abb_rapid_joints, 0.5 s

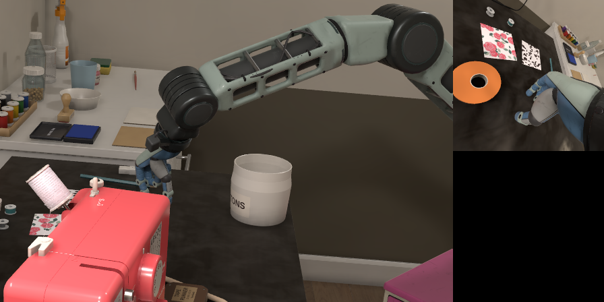R joints -67 47 0 63 -29 66 74, 630 640 56, -17 -12 -98, 98 4 -18, 24, tips 13 14 104, 13 65 106, 5 37 63, -8 34 56, -18 33 50. Camera -335 1463 578, 66 -68 -32, -69 -71 8
MoveAbsJ [-67.3,47.4,0.1,62.8,-29.5,65.8,73.8], vmax, fine, tool0;
g_MoveTo 24.3;
Set_thumb [12.7,13.7,104.2];
Set_index [12.8,64.8,105.6];
Set_middle [5.3,36.5,62.9];
Set_ring [-8.4,33.8,55.9];
Set_little [-17.8,33.3,49.6];

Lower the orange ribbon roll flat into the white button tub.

MoveAbsJ [-66.9,47.5,4.3,59.1,-30.9,63.3,60.3], vmax, fine, tool0;
g_MoveTo 24.5;
Set_thumb [12.8,13.5,104.2];
Set_index [12.9,65.0,104.9];
Set_middle [5.3,36.6,63.0];
Set_ring [-8.4,33.8,56.1];
Set_little [-17.5,33.3,49.5];
